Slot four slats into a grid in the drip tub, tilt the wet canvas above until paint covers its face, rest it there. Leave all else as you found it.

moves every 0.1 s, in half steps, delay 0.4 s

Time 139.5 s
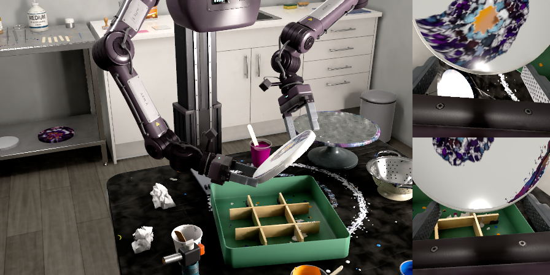C524 R531659540595521478483475405110e434578578 L563635555517579442469561573110e611550635

L485504501
R522484513
hold
hold
hold
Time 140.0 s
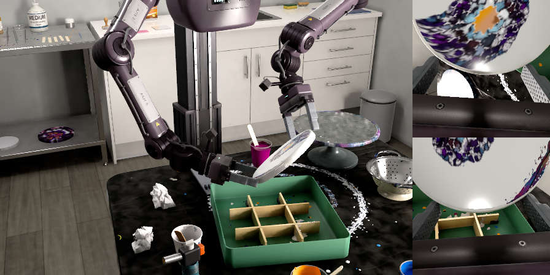C524 R531659541595521478483475405110e434578578 L563635555517579442469561573110e611550635

hold
hold
hold
hold
hold
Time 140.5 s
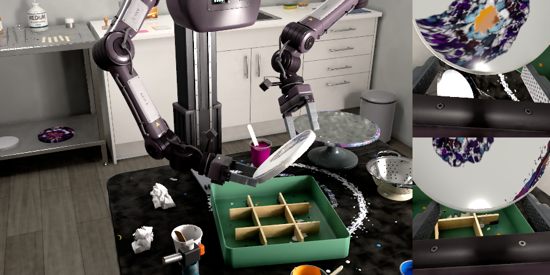C524 R531659541595521478484475405110e434578578 L563635555517579442469561573110e612550635

hold
hold
hold
hold
hold
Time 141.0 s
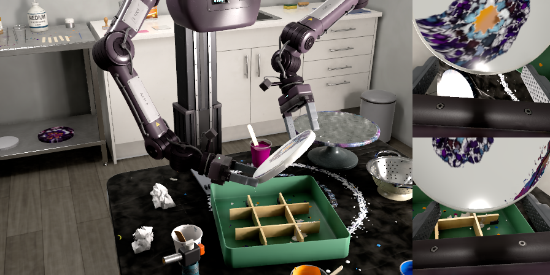C524 R531659541595521478484475405110e434578578 L563635555517579442469561573110e612550635

hold
hold
hold
hold
hold
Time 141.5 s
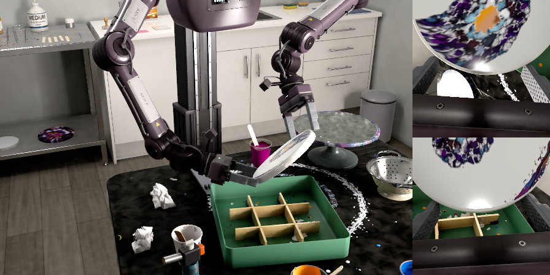C524 R531659541595521478484475405110e434578578 L563635555517579442469561573110e612550635

hold
hold
hold
hold
hold
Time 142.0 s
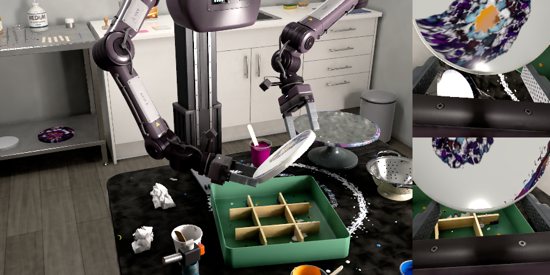C524 R531659541595521478484475405110e434578578 L563635555517579442469561573110e612550635

hold
hold
hold
hold
hold
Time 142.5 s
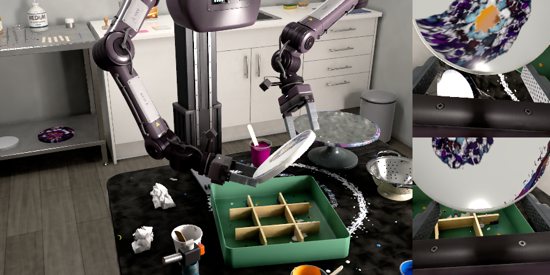C524 R531659541595521478484475405110e434578578 L563635555517579442469561573110e612550635

hold
hold
hold
hold
hold
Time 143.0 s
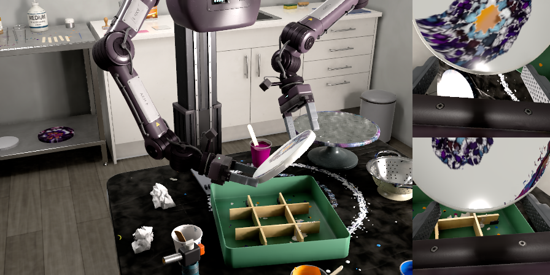C524 R531659541595521478484475405110e434578578 L563635555517579442469561573110e612550635

hold
hold
hold
hold
hold
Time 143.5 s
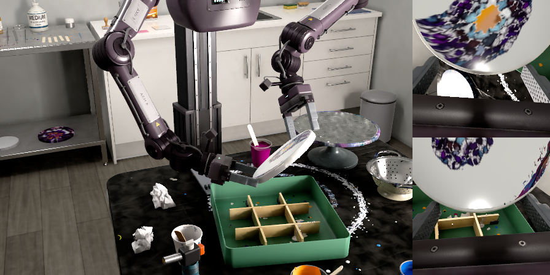C524 R531659541595521478484475405110e434578578 L563635555517579442469561573110e612550635

hold
hold
hold
hold
hold
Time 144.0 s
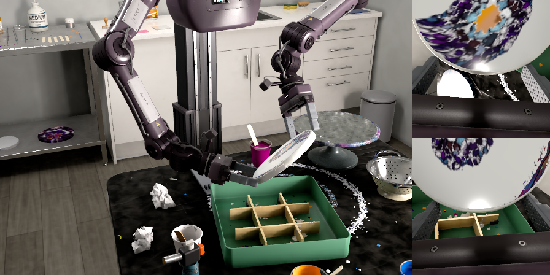C524 R531659541595521478484475405110e434578578 L563635555517579442469561573110e612550635

hold
hold
hold
hold
hold
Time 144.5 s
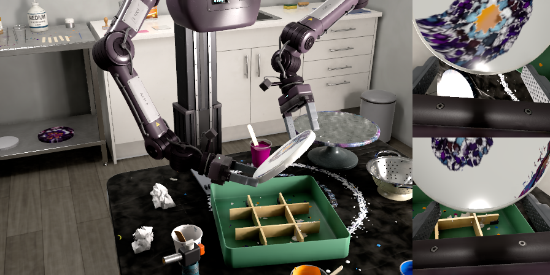C524 R531659541595521478484475405110e434578578 L563635555517579442469561573110e612550635

hold
hold
hold
hold
hold
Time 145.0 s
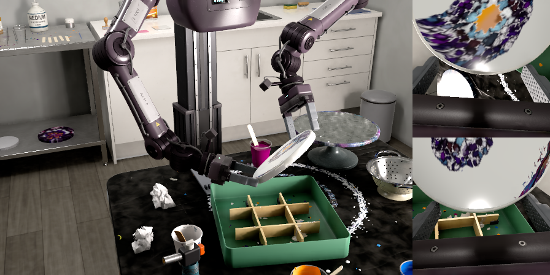C524 R531659541595521478484475405110e434578578 L563635555517579442469561573110e612550635

hold
hold
hold
R519490514498490500500 L485512501502506509500
R515496515501490506500 L485522501505506513500
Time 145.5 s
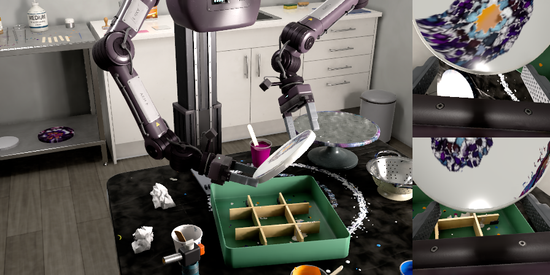C524 R531659541595521478484475405110e434578578 L563635555517579442469561573110e612550635

R510500519503492513500 L485534501510506521500
R506506520506492520500 L485544501513506525500
R504510521507492524500 L483554503514506532500
R504514521509492526500 L481558502513506534500e498526508
R504514521511492527500 L481560504513506535500e493528505
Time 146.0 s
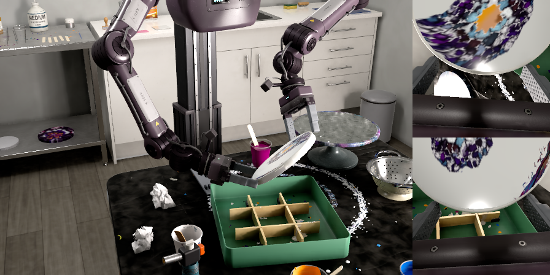C524 R530660541595524479485476404110e433576577 L563637555514581442467559574110e612551636

R504514521513492527500 L479558504515506536500
R506514520513492527500 L477558503515506536500
R506514520512492529500 L475558503512506537500
R506514518513492527500 L475558503512506537500
R508514518513492527500e536480477 L472554504511506535500
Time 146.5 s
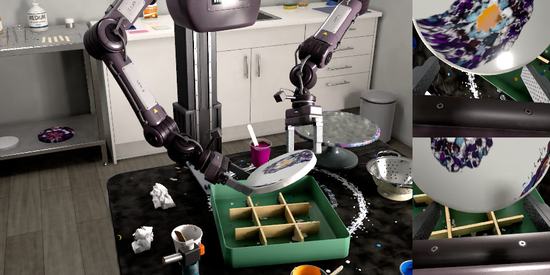C524 R526667543585549483490483402110e430567573 L563651555493587452454540579110e614556640

R511510517511492523500e537484479 L472544504510506529500
R513504515507492514500e532492484 L473532502507506524500
R516500514504494509500 L473520502504506519500
R516498514505494505500 L475512503501506515500
R518496512503494503500 L475508501501506513500
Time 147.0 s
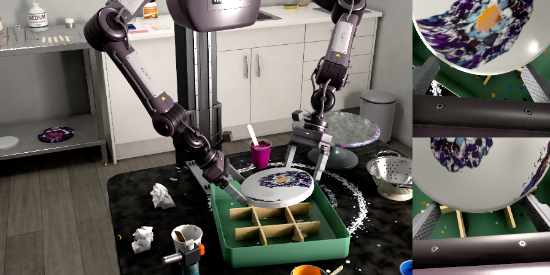C524 R522673545567573491494494400110e433560568 L562667556467587463446514583110e610566641

R518498512503494503500 L475508501502504511500
L477502501500504508500
L478498499498506508500
R520492510501494496500
hold
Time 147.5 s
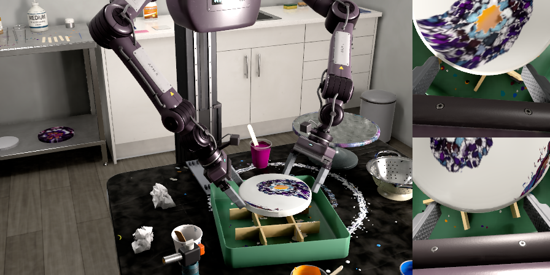C524 R520676546558582495494499400110e437558566 L562674556456584468445503583110e605571640

hold
R520502510 L477504501
R522514511 L477514501
R520528512 L477530501
R520538512 L477540501
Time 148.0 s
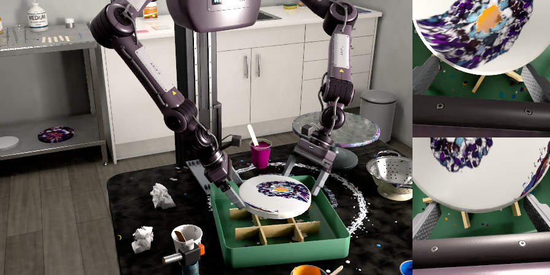C524 R520676546556583496494500400110e438558566 L561676556454583469445501583110e604572639

R520538512 L477540501
R520532510 L478532499
R522522511 L477522501
R522512513 L477512501
R520506512 L477506501
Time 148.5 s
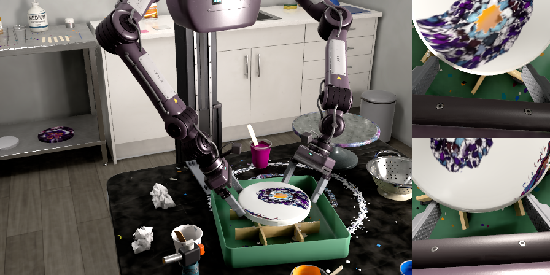C524 R520683546556583496494500400110e441563567 L561683556454583469445501583110e598576638

R520504512 L477504501
L477502503
hold
R520496512
L479492502499504504500
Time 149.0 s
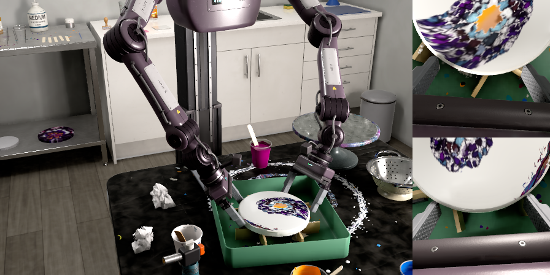C524 R520691546556583496494500400110e444569568 L561690556454583469445501583110e591580636

L479492502
hold
hold
R512496511 L485494503
R506496509 L491492504
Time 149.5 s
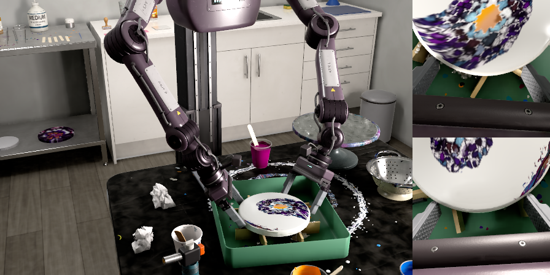C524 R520691546556583496494499400110e445569569 L561691556454583469445501583110e589581635

R500496508 L498492508
R495494505 L506492509
R485492501e501492496 L514492509
R478486497 L522486511
R477466495 L524466511
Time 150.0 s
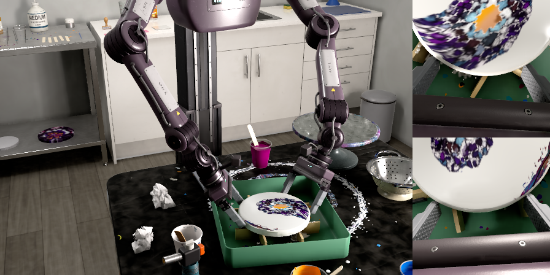C524 R520691546557582497495499400110e444569569 L561691556453583469445500584110e589580635

R476446497 L524444511
R478424497e447454499 L522422511e568452519
R480414498e442450504 L520412510e564446518
R482418496 L518418510
R484432497 L515432507
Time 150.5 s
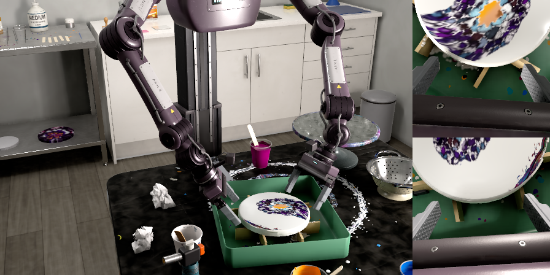C524 R516687545558582498497500400110e441565568 L565687558452582469446500584110e596578637

R490452498 L511452504
R494470501 L507468504
R498486502 L503486505
hold
R501498504
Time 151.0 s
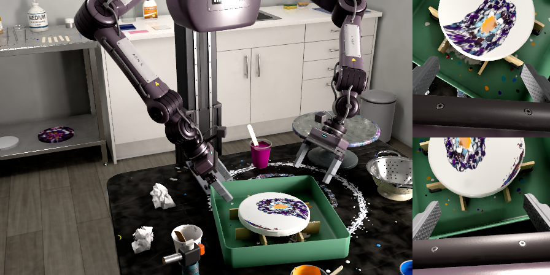C524 R511667544558582498497500400110e426552569 L570666560452582469446500584110e612566644

hold
hold
hold
R501498504 L501498504
R503498505 L503498505
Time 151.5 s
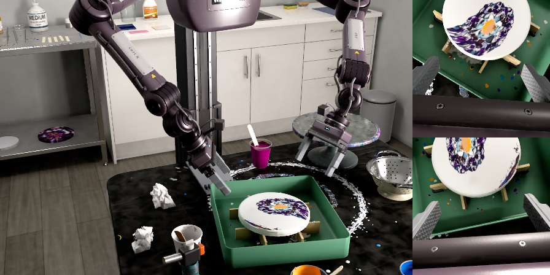C524 R510663543558582498497500400110e424550570 L571662560452582469446500584110e614564645

hold
L501500504
hold
hold
hold
